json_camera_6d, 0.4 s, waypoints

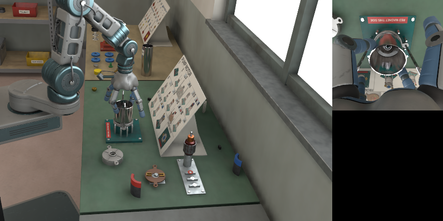R -175 -19 1576, -8 86 50, 58 -37 72, 69, tips 0 -44 157, 97 0 156, 0 44 158, -98 0 156. Base. Camera 919, 8 -86 -50
{"arm": {"position": [-0.175, -0.019, 1.576], "rotation": [-0.808, -0.352, 0.473, 0.584, -0.366, 0.725], "gripper": 0.069, "thumb": [0.000, -0.044, 0.157], "index": [0.097, 0.000, 0.156], "middle": [0.000, 0.044, 0.158], "ring": [-0.098, 0.000, 0.156]}, "base": [0.000, 0.000, 0.000]}

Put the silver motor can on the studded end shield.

{"arm": {"position": [-0.176, -0.010, 1.581], "rotation": [-0.808, -0.351, 0.473, 0.583, -0.366, 0.725], "gripper": 0.054, "thumb": [0.000, -0.023, 0.150], "index": [0.097, 0.000, 0.156], "middle": [0.000, 0.013, 0.146], "ring": [-0.098, 0.000, 0.156]}, "base": [0.000, 0.000, 0.000]}
